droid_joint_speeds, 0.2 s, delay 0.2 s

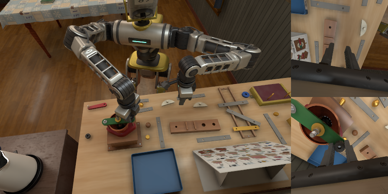R joints 118 -3 -119 68 -52 76 165, 476 42 203, -1 0 -100, -96 29 1, 26. L joints 104 65 -86 123 -76 101 -17, 350 250 222, 0 0 -100, -97 -23 0, 29. Torso joints 384. Base. Camera 776 206 827, -55 -16 -82, -22 97 -4

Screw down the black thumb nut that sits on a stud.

[0.00, 0.00, 0.00, -0.01, 0.00, 0.00, -0.01, 0.63, 0.00, 0.00, 0.00, 0.00, 0.00, 0.00, 0.00, 0.74, 0.000, 0.000, 0.000, 0.00]
